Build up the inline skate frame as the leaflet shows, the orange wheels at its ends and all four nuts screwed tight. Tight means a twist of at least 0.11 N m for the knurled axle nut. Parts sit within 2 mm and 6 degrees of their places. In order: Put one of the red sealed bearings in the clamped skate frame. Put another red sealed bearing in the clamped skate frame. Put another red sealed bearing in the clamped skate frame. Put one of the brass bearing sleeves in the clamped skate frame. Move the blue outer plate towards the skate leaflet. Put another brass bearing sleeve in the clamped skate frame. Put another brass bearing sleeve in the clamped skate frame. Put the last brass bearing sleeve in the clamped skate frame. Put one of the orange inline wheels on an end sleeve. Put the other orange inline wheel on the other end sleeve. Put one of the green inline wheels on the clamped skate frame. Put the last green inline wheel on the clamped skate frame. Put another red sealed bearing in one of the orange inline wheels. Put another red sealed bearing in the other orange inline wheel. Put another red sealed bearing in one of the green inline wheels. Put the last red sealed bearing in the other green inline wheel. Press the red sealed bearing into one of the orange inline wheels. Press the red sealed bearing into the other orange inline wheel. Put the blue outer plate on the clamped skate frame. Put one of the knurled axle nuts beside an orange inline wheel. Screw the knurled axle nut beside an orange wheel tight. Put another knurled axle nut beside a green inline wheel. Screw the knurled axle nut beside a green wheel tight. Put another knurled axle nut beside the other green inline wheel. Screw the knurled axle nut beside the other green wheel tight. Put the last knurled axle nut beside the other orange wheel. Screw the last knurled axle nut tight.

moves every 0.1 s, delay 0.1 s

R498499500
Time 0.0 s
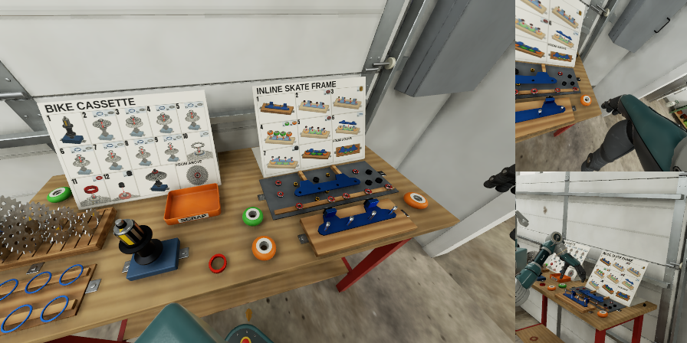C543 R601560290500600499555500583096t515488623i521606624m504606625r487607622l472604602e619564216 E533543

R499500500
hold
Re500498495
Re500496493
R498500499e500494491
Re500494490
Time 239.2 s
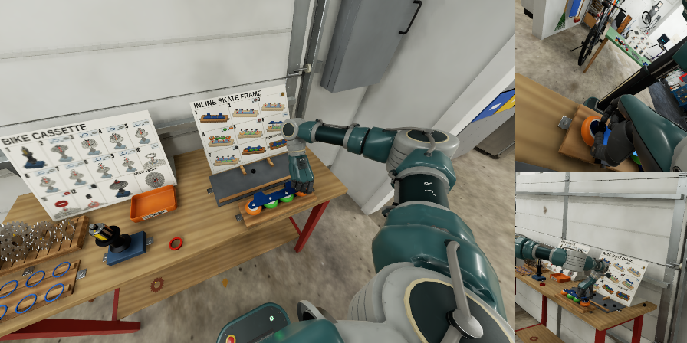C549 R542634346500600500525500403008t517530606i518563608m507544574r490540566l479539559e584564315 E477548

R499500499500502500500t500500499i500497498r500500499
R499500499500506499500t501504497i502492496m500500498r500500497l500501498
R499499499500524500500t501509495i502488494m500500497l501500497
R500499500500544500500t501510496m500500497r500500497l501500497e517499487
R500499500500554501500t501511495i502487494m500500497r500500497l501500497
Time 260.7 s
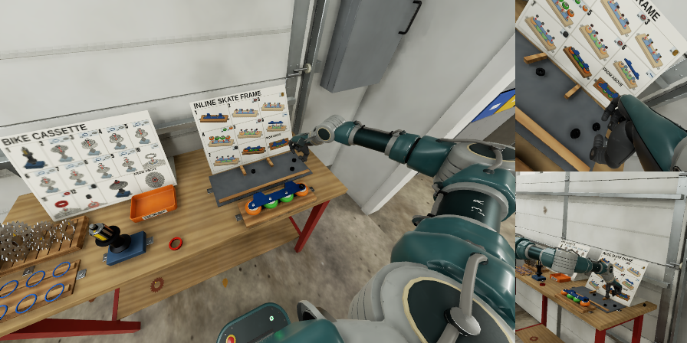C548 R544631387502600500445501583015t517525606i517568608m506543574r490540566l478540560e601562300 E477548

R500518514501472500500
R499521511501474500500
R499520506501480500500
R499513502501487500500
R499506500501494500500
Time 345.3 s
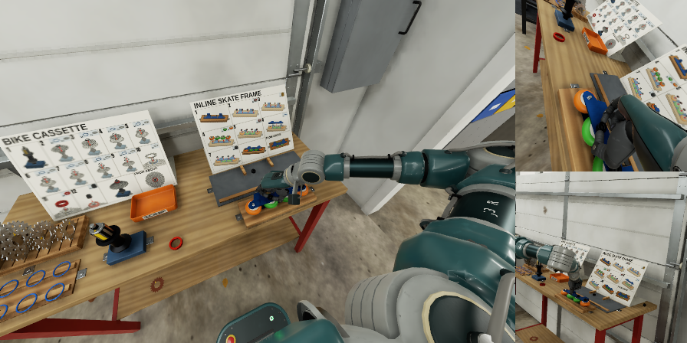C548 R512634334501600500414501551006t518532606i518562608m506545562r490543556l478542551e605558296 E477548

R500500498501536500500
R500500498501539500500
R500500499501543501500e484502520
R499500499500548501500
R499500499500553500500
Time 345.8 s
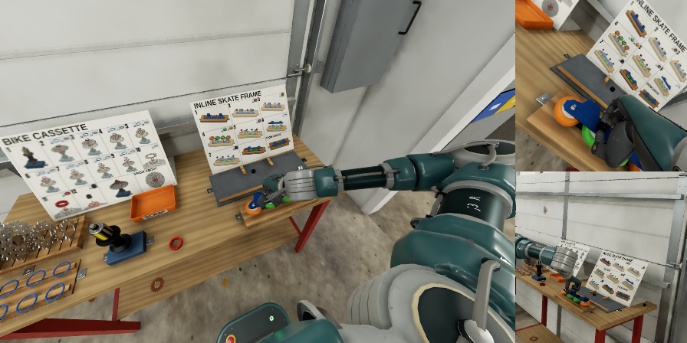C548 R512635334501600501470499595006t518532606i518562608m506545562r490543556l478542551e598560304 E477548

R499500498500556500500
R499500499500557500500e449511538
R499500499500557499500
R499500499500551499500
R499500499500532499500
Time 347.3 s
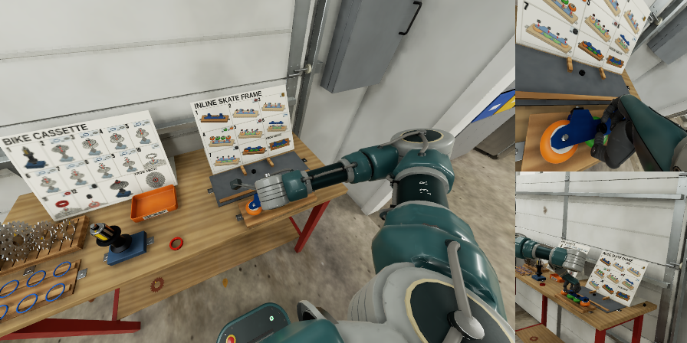C548 R513635334502600501506499600012t517528607i518565608m506545562r490543556l478542551e590563312 E477548

R499499499500444500500t499498499m500500501
R498499499500449500500t500500499i500502500m500500502r500499501l500499501
R498500499499455500500
R499500499499460501500e514492484
R499499500500464501500
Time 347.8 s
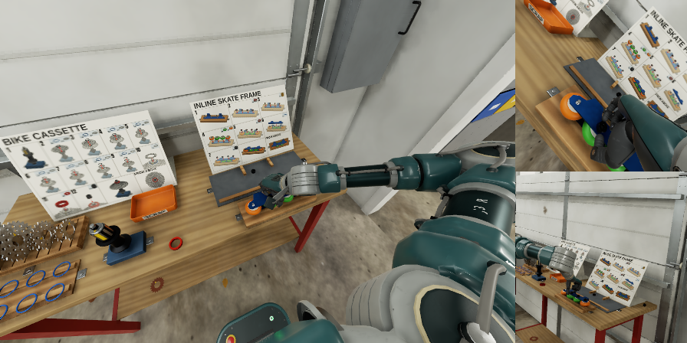C548 R512635334502600500427502569015t516526606i517567607m506545564r490542557l478541552e604558297 E477548

R499499500500467501500
R498499499500468501500r500500501l501500501
R498499500500468501500m500499503r500499502
R498499500500468500500m500499504r500499502l501499502
R498499499500468500500t501500500m500499505r500498503l501498503
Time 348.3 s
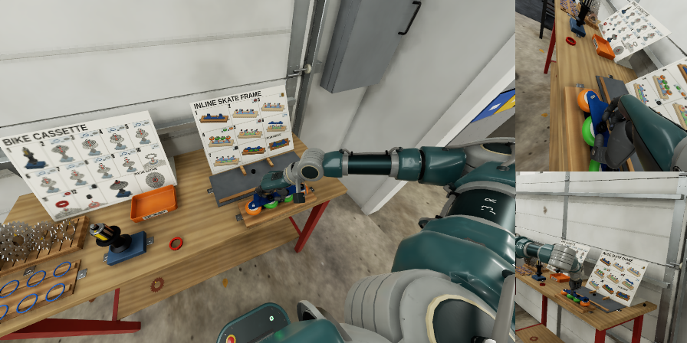C548 R512635335501600501402501517014t516526606i517568608m506544567r490542558l478541553e603557299 E477548

R498500498500466500500m500500505r500498503l501498503
R498500498500459500500m500500505r500498503l501498503
R498499497499451500500r500500502l500500502
R498499498499445500500r500500502l500500502
R498499498500443500500i500499500r500500502e465514529
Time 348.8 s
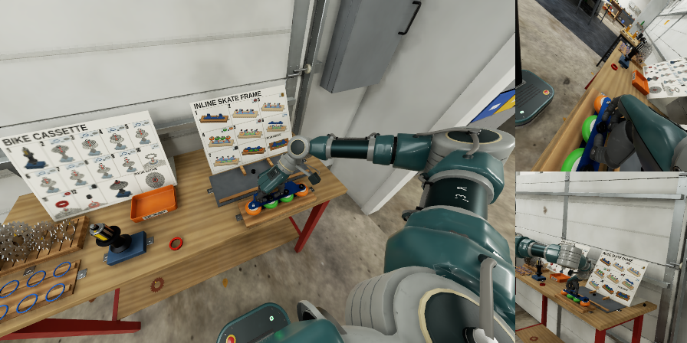C548 R511635334500600501413501451014t517526606i517568608m506543573r490540562l479538557e595558307 E477548

R499500498500443500500m500500501r500500502l500500502
R500500497500443499500r500500502e458505528
R500499497500443499500
R499500498500443498500r500501501e458493522
R500500498501444498500
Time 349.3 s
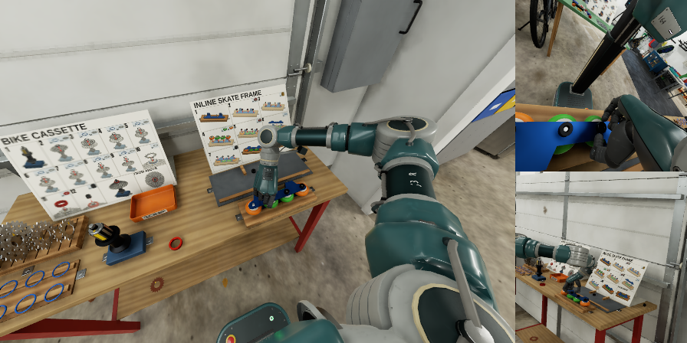C549 R511634333499600500496500400014t517526606i517567608m506543574r490540565l479539559e576560321 E477548

R500499498501446498500e469491513
R501500498501463499500
R501499500
R501499500500497499500
hold
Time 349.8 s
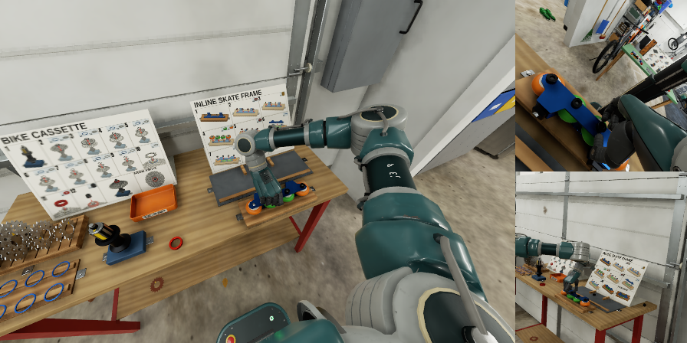C549 R512633333500600500556500417014t517526606i517567608m506543574r490540566l479539559e564557326 E477548

hold
R499500498501501500500t500502500i500498500
R500500498501502500500t500505500i500495500
R500500499501503500500
R500500499500503500500i500495500
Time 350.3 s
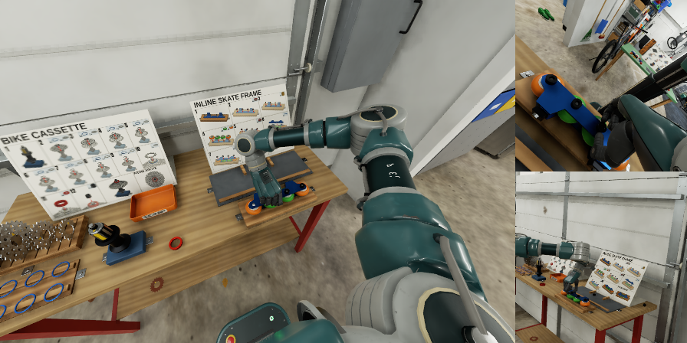C549 R512634333500600500555500416009t517529606i518564608m506543574r490540566l479539559e564557326 E477548

R499500499500503500500t500499500i500499500
R499500499500506500500t501506497i502492496m500500499r500500499l500501499
R499500499500523500500t502515493i503485491m500500497r500500497l501501498
R499499500501543500500t503521489i505480487l501501497e523503491
R500499500501553500500i504480487m500500497r500500497
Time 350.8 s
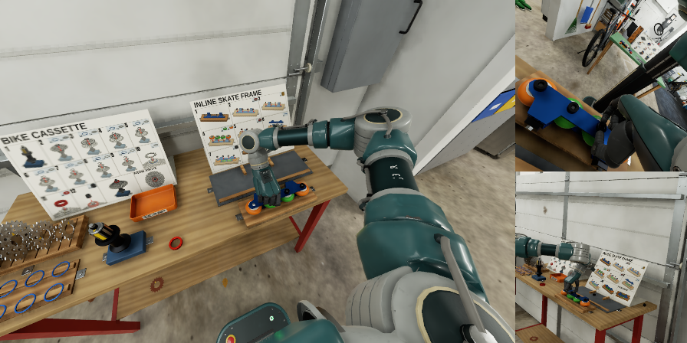C549 R512634333500600500523500403006t518532606i518562607m507543572r490540563l479540557e569559324 E477548

R500499500500555501500t503522488i505478486m500500497r500500497l500500498e537502482
R500500500500556501500m500500497r500500497l500500498
R500500500500556501500i505477485m500500497r500500497l500500498
R500500499501555500500m500500497r500501497l500501498e541499471
R500500499501555500500
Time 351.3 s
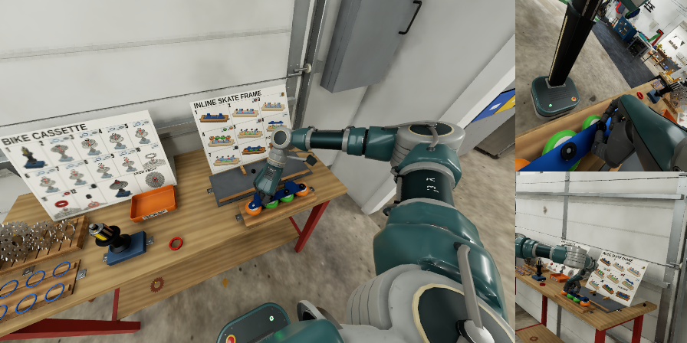C548 R511634334501600501431501428005t518532606i518562608m507544567r490541559l479540554e588560313 E477548

R501500499501555501500m500500497r500501498l500501498
R501500499501553501500e532496469
R501500499500546501500
R500500499500538501500m500501498r499501499l500501499
R500500498501534500500
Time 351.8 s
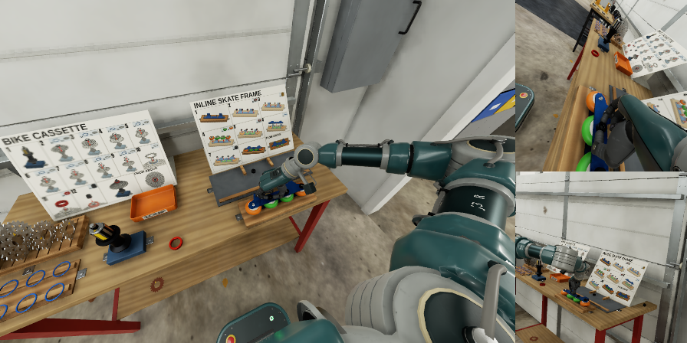C548 R512634335501600501400501501005t518532606i518562608m507544564r490542557l478541552e601558301 E477548

R500500498501533500500
R499501498500533500500
R499500498500533500500
R499500498500534500500
R500501498500536501500
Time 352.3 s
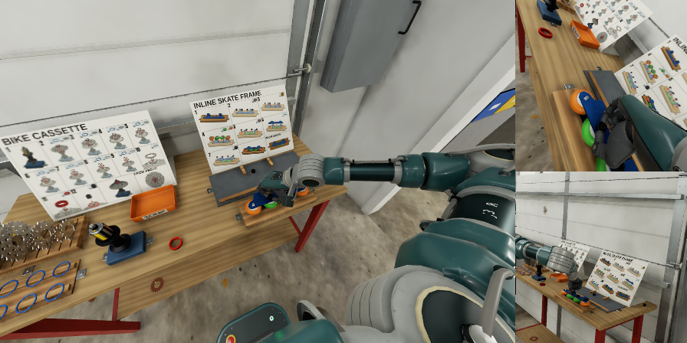C548 R512634334501600501422501562006t517532606i518561608m507545562r490542556l478542551e605559296 E477548

R500500498500539501500
R500500498500543500500
R500500499500549499500
R500500499500554500500
R500500498501557500500
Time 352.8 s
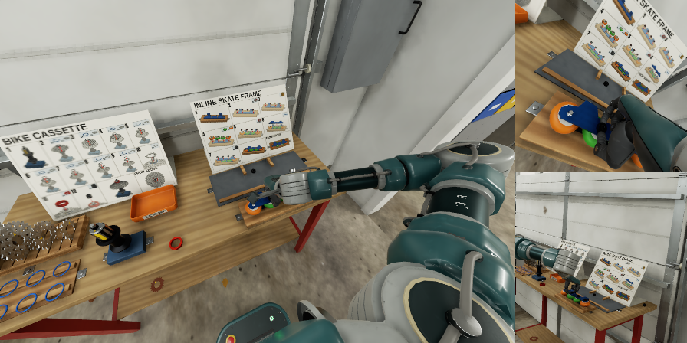C548 R512634334501600500481500598006t513532607i518561608m507545562r490542556l478542551e598563304 E477548

R499500498501547499500
R498500498500525499500
Rt510522486i505479485r500501499
hold
hold
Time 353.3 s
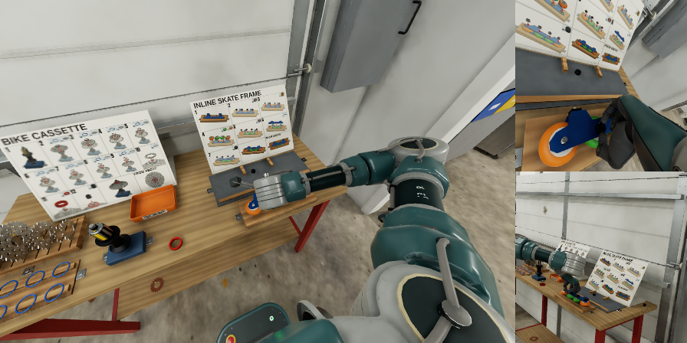C548 R513634334500600501532499595005t510532607i518560608m507545562r490543556l478542551e584569315 E477548

R498501498500513499500
R498501498500526499500e477506514
R498501499499532499500t512522485
R497501499499530500500
R496500499500519500500
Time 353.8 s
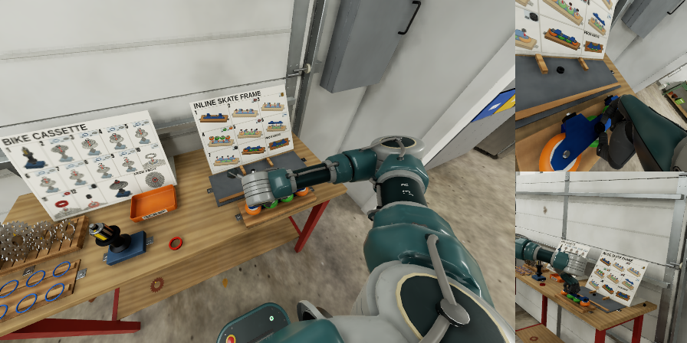C548 R513634334501600501566499575003t510534606i518560608m507545562r490543556l478542551e575572320 E477548

R496500500i504480487
R496500501500502499500
hold
hold
Rt510516490i503484490
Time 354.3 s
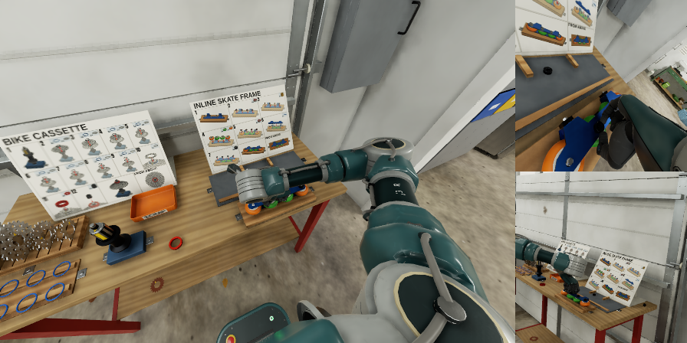C548 R513634334502600501571498570003t510534606i518560608m507545562r490543556l478542551e573573321 E477548

Rt504506497i501494497
Rt500499500i501500500
Rt500498500i500501500
Rt501497500i500502500
Rt502497501i500502500
Rt502494501i500505499m500500502r500499501l500499501
Rt505492501i499508499m500499506r500499502l500500503
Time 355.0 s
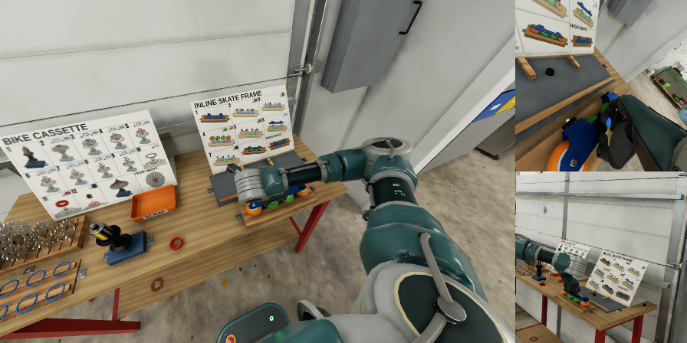C548 R513634334502600501571498570007t509531607i519563608m507545562r490543556l478542551e573573321 E477548

Rt507492501i498506500r500498506l500499504
Rt508495499i499502500m500500506r500499504l501498506
R499499498t507497498m500500506
R499495499t504500499r500498503l500500502
R499490499500499500500t499503500r500498503l500500502e503490501
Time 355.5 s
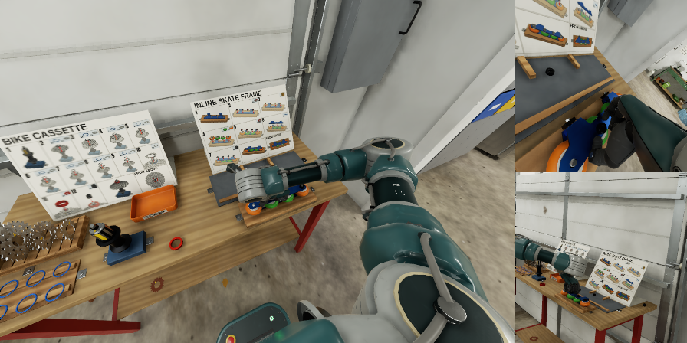C548 R513634334502600501571498570019t519522606i517569608m507544571r490541561l478540557e573573321 E477548

R498488502500494500500m500500501r500499503e503481502
R496489507500488500500e508481500
R494493514500480500500t499501500r500501501l501499501
R492497520500473500500t499501500r500501501
R489499527500469500500r500501501
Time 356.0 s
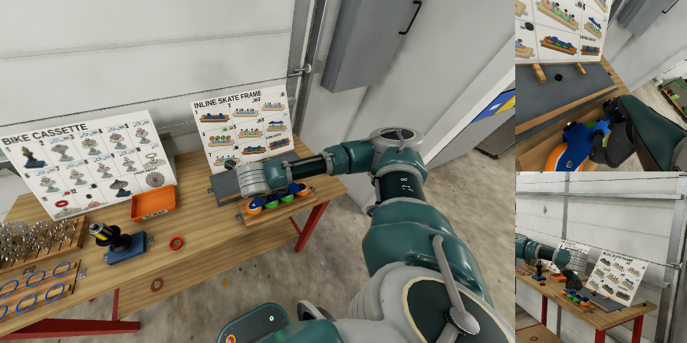C548 R511630338501600501554499584016t518525606i517569607m507543574r490540565l478539560e577566320 E477548

R487499533500467500500
R485499538500467500500
R484499541501467500500
R483500542501467500500
R484502541501467500500
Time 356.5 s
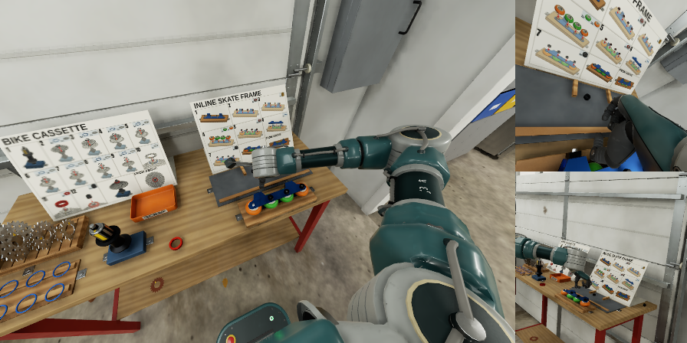C548 R504630357502600500498500600015t517525606i517569607m507543574r490540566l479539560e583563317 E477548

R485508536500467501500
R487515531500468501500
R490521524501471501500e493503504
R492523518501475501500e490502506
R495519511501482501500
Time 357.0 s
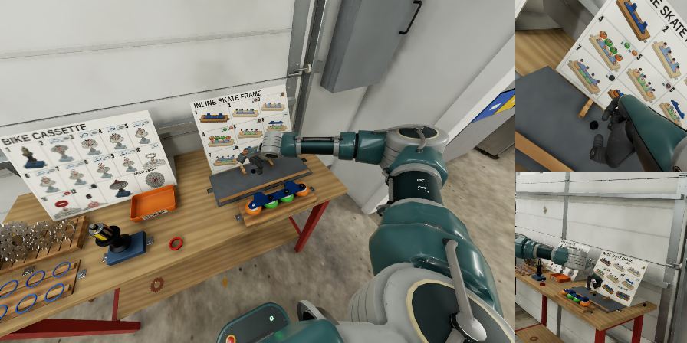C549 R498636373502600501449501586015t517525606i517569607m507543574r490540566l479539560e581563318 E477548

R497512506501490501500
hold
R499501499
R500500499500500500500
hold
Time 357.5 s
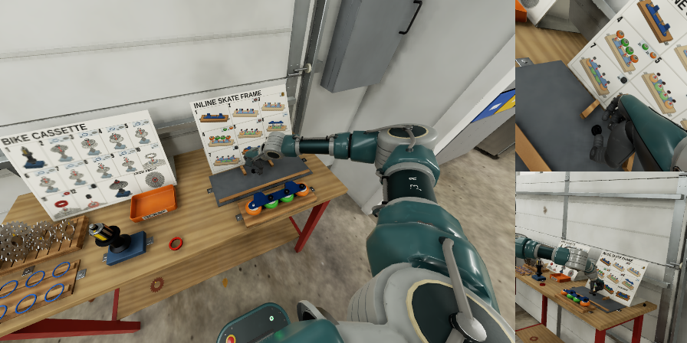C549 R497642377501600502435500576015t517525606i517569607m507543574r490540566l479539560e579564319 E477548

hold
R499502498
R500505498
R500507498
R499507499
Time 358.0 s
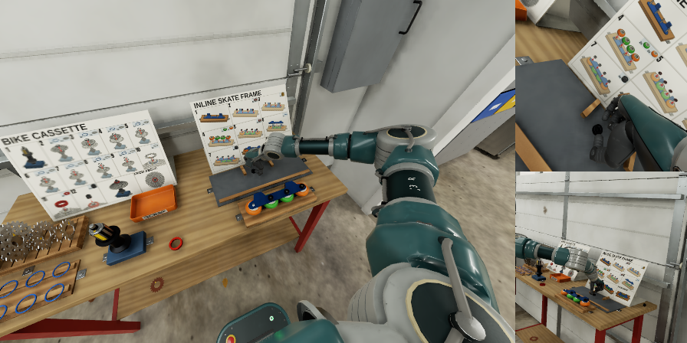C549 R497643377501600501435500576015t517525606i517569607m507543574r490540566l479539560e578565319 E477548

R499506499
R499504499
hold
hold
hold
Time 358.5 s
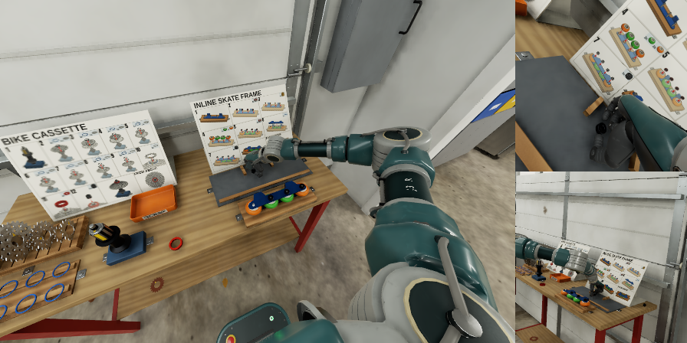C549 R497646377501600501435500576015t517525606i517569607m507543574r490540566l479539560e578566319 E477548

Rt500504500i500495500
hold
Rt500504500i500495500
Ri501495500
Rt500502500i500495500
Rt500498500i500499500
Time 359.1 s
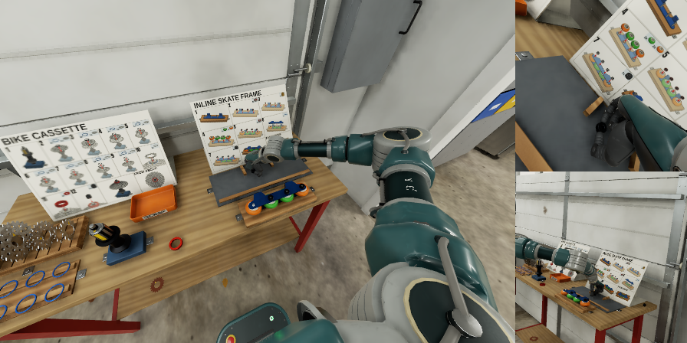C549 R497646377501600501435500576008t517530606i518562608m507543574r490540566l479539560e578566319 E477548

Rt500500499i500499499l500500499
Rt501503498i501497498m500500497r500500497l500500497
Rt501506497i501495497l501500497
Rt501504498m500500497r500500497
Rt500505499i501494498m500500497r500500497l501501497
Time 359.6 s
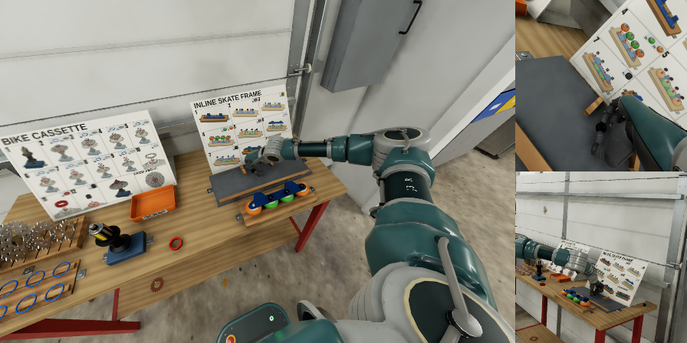C549 R497646377501600501435500576006t518531605i518561607m507544571r490540563l479539557e578566319 E477548

Rm500500497
R500496498m500500497r500500497l500500498
R500491498t500505498i501493497m500500497r500501497l500500498
R499482498500497500500
R499472497500491500500m500500497r500501498l500501498
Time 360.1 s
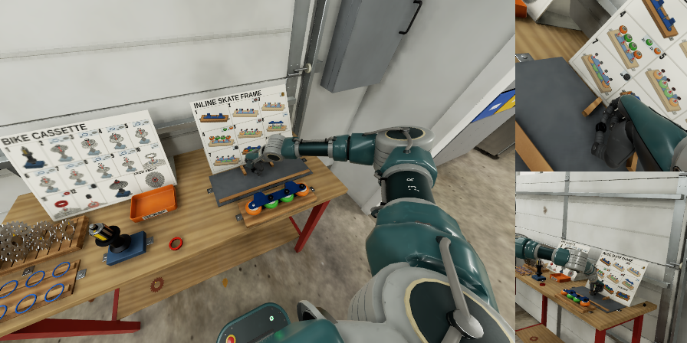C549 R497642377501600501434500575006t517531606i518561608m507544566r490541558l479540553e579565319 E477548

R499467495500483500500
R500468493500475500500
R500476491499470500500m500501498r499501499l500501499
R499486488499468500500
R499494486500467500500
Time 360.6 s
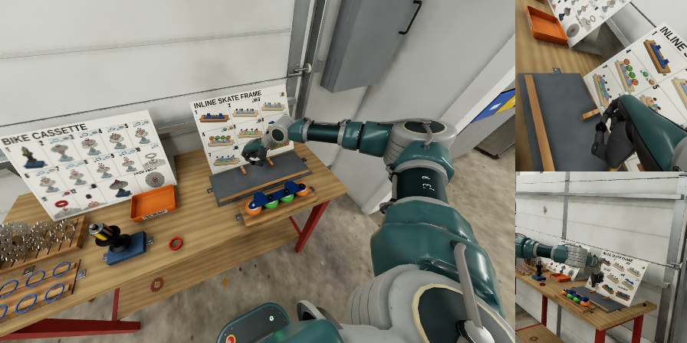C548 R497629374501600501411500545006t517531606i518561608m507544563r490542557l478541552e582560317 E477548

R499498483500466500500r500501499l500501499
R499499481500466500500e494507503
R499500479500467500500e491505505
R499499477500467499500
R500500475500467499500
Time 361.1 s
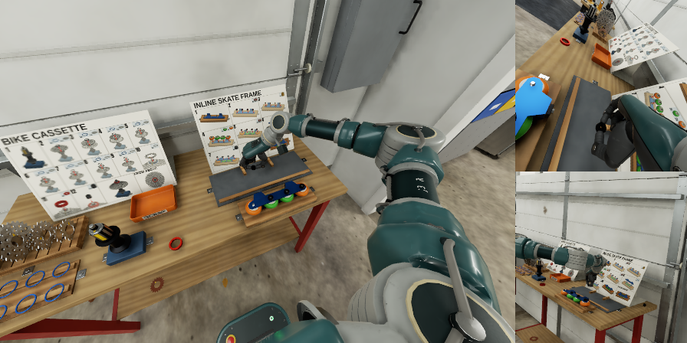C549 R496629364501600501402501481006t518531606i518561608m507545562r490543556l478542551e579564319 E477548

R500500474500467500500
R500500474499466500500
R500500473499466499500e486501507
R499499474500467499500e486499507
R499499474500467500500e485501507
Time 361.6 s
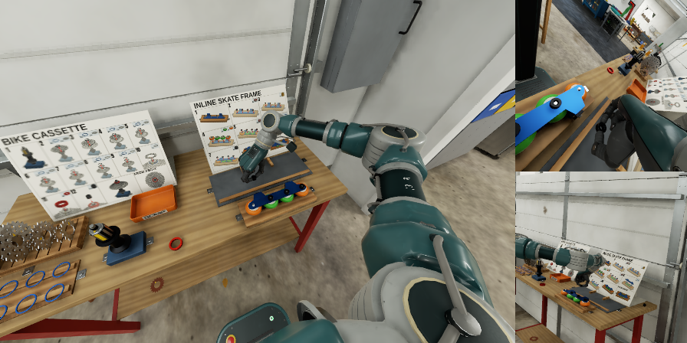C549 R497628350500600501430501428006t518531606i518561608m507545562r490543556l478542551e573565322 E477548

R499500473500467499500e484502507
R499500473500467499500e484499507
R500499474500467499500
R500499477499468499500
R500500478499468499500
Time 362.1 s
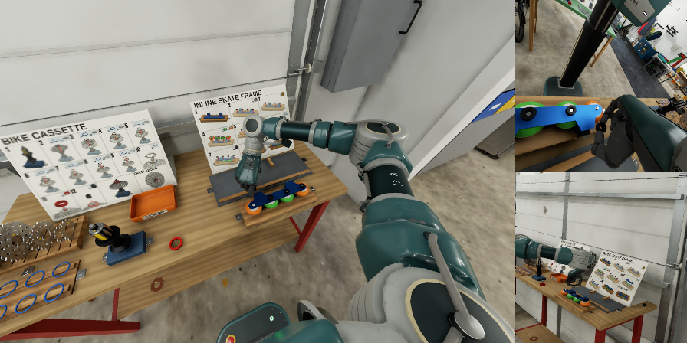C549 R497628339500600501478501403007t518531606i518561608m507545562r490543556l478542551e567565324 E477548

R499500480500467500500
R499499482500467500500e482496506
R499499485500467499500
R499499487500467499500
R499501489500469499500e481494505
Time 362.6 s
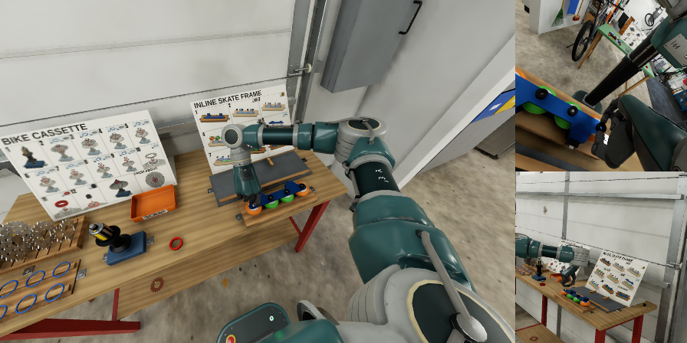C549 R496628330500600500537500407007t518531606i518561608m507545562r490543556l478542551e558565327 E477548

R500504492500472499500e482488505
R500506494500479499500e488492503
R499508495500487500500e493501501
R499506497500494500500e497503500
R500504498e499503500
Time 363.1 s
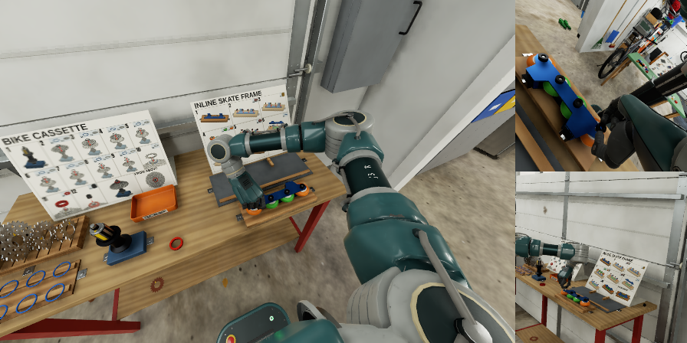C548 R497632327501600500570500428007t518531606i518561608m507545562r490543556l478542551e551563329 E477548

Re500501500
hold
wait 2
R499500499
R499501499
R500502498
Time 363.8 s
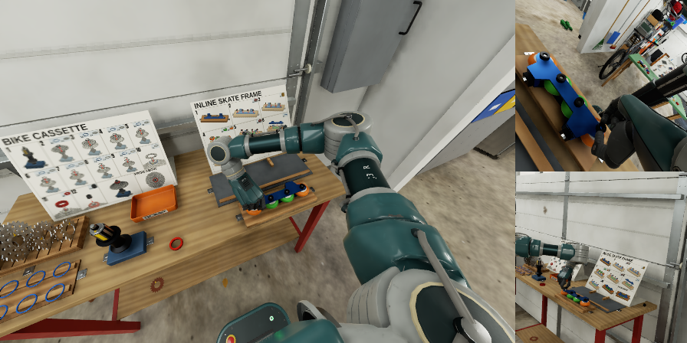C549 R497632327501600500570499428007t518531606i518561608m507545562r490543556l478542551e551563329 E477548

R500502498
R499502499500503500500
R499501500500522500500
R499501500501544501500e524503495
R499501500501555501500
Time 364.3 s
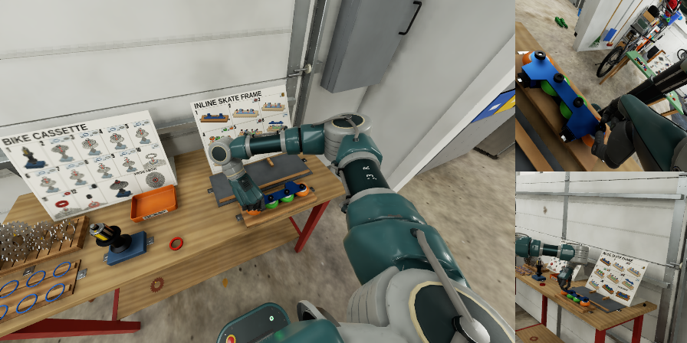C548 R497633327501600500561499421006t518531606i518562608m507545562r490543556l478542551e552564329 E477548

R499500500500557501500
R499500501500557501500e544503484
R500500500500557500500
R500500500500557500500e546496478
R500500500500558501500
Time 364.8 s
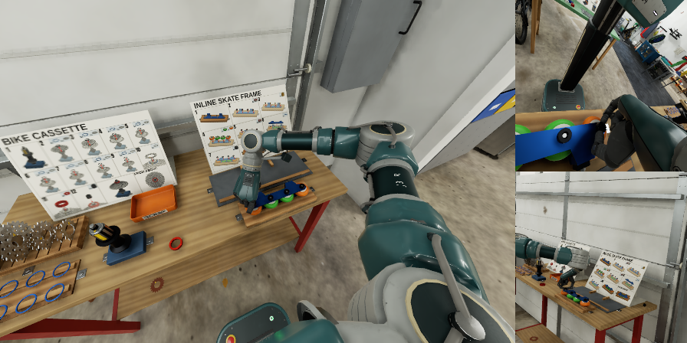C548 R496633328501600500456501410006t517531606i518561608m507545562r490543556l478542551e577565320 E477548

R500500500501558501500
R501500500501556501500
R501500499501548501500e527493478
R500500499500540500500
R500501499500536500500
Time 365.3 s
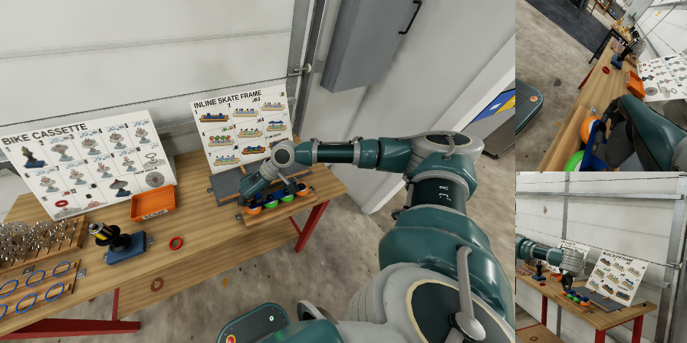C548 R496633328501600501403501477006t517531606i518562608m507545562r490543556l478542551e592562310 E477548

R500501499501535500500
R500500498501535500500
R500500498500535501500
R500500498500536501500
R500500498500539500500
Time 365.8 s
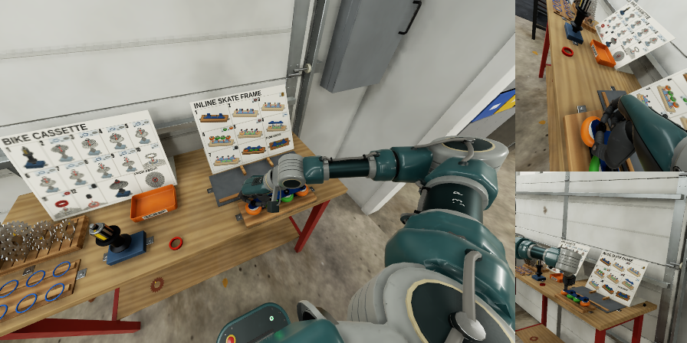C548 R497633328501600501408500540007t517531606i518561608m507545562r490543556l478542551e596562306 E477548

R500500498500542500500
R500500498500548500500
R500500498500553500500e463519526
R499500498500556499500
R499500498500557499500
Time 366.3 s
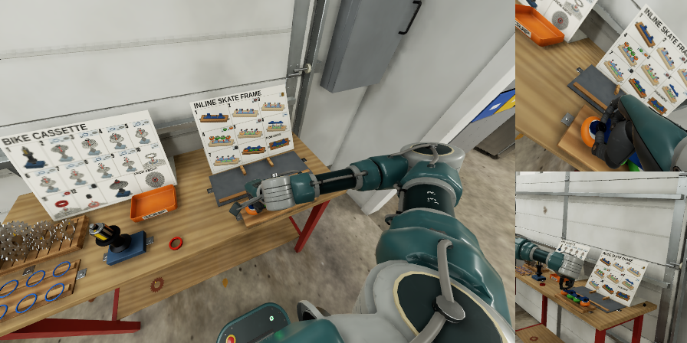C548 R497633328500600500474500597006t517531607i518561608m507545562r490543556l478542551e582573316 E477548

R499500498500558499500e444521525
R499501497500556499500e444505523
R499500498500539498500e461493517
R499500498500517498500
hold
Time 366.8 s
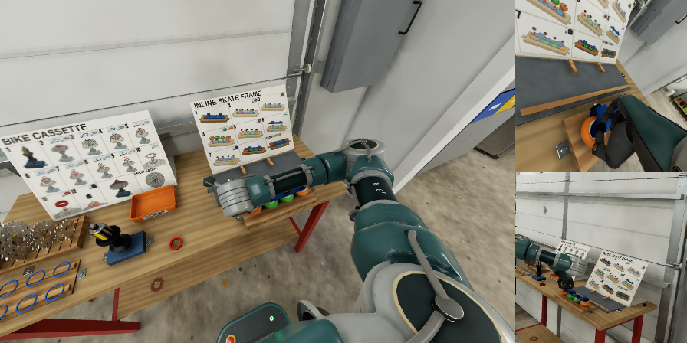C548 R498633327500600501556499583007t516531607i518561608m507545562r490543556l478542551e561576325 E477548

hold
R499500499499499499500t501504498i501494497e500495501
R499500499499494499500t500502499i500497499e502487502
R499500499500476499500t500499500i500501500e517477500
R500500500500456499500
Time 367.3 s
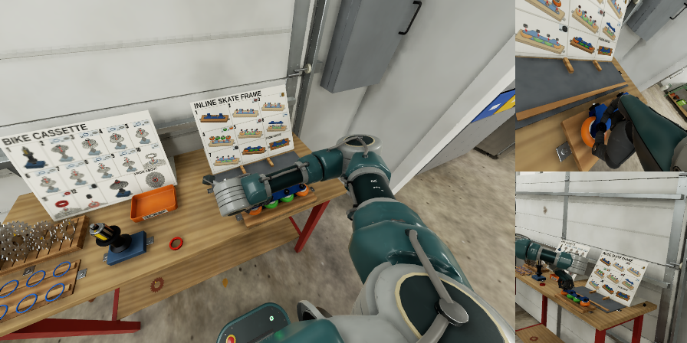C548 R497633327501600501551499586007t517531606i518562608m507545562r490543556l478542551e563571325 E477548

R500500500500446500500t500498500i500502500
R501500500500443500500t500497501i500502500
R500499500500443500500t499495501i499504500
R500499499500444500500
R499499499500449500500t500499499m500499504r500498502l500499501
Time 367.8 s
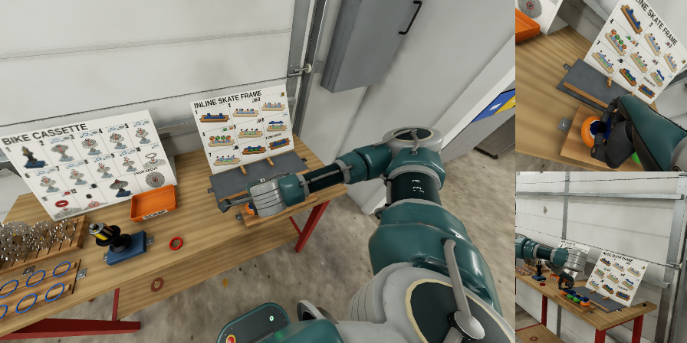C548 R497634328502600501458500591014t516526607i517566608m507545562r490543556l478542551e588563313 E477548

R499499500500454500500m500498507r500498506l501497503
R499499500499459500500t501501499m500499509r500500505l501498506e515485488
R499499500499463501500r500500503l501499504
R499499500500467501500m500501504r500500502
R499500500500469501500r500500502l500500502
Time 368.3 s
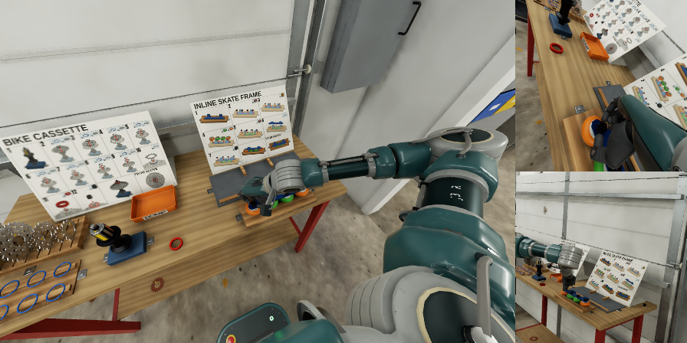C548 R497634328502600501409502541014t517526606i517567608m507543571r490541561l479540556e594558308 E477548

R499499500500469500500m500500502r500500502
R498499499500468500500r500500502e494502506
R498500498500467500500r500500502l500500502
R498500498499465500500
R498499498499457500500r500499501
